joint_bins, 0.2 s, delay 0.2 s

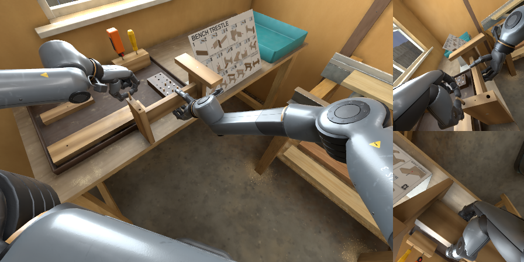R joints 83 12 -112 67 6 -10 -81, 624 247 947, 54 84 -2, 0 -2 -100, 63, tips 16 8 124, 27 87 125, 6 87 124, -16 88 121. L joints 98 118 -121 133 63 -28 34, 497 372 1047, 8 0 -100, -97 23 -8, 0, tips 17 -36 107, 25 -55 108, 6 -45 63, -13 -42 57. Torso joints 719. Base. Camera 121 21 1465, 57 17 -80, 29 -96 0

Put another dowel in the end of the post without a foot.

128 128 128 128 128 128 128 129 128 128 128 128 128 128 128 128 128 128 128 128 127 127 127 127 124 130 131 0 128 128 128 128 128 128 128 128 128 128 128 128 128 128 128 128
